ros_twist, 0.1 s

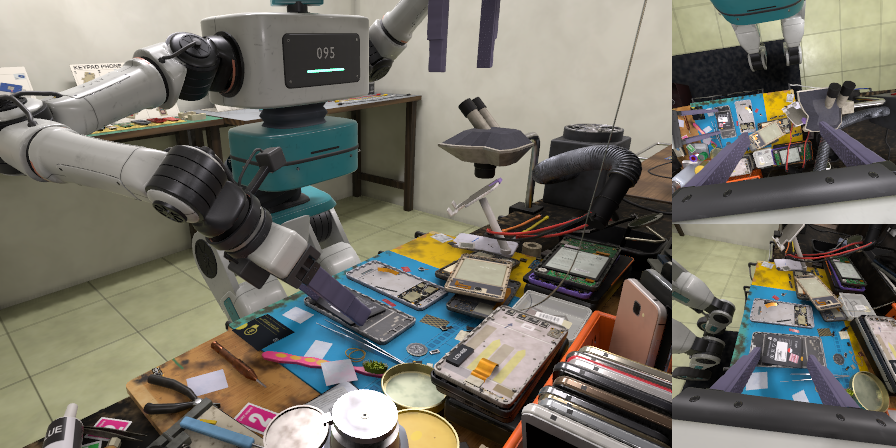R 455 -285 26, 11 66 -75, 99 -11 6, 86. L 440 18 316, 0 0 -100, 0 100 0, 128. Camera 843 -653 341, -67 65 -36, 70 71 -3

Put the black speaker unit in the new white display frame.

right_twist: {linear: {x: 0.013, y: 0.026, z: 0.004}, angular: {x: 0.04, y: 0.26, z: 0.33}}
right_gripper: {position: 0.086}
left_twist: {linear: {x: 0.000, y: 0.000, z: 0.000}, angular: {x: 0.00, y: 0.00, z: 0.00}}
left_gripper: {position: 0.128}
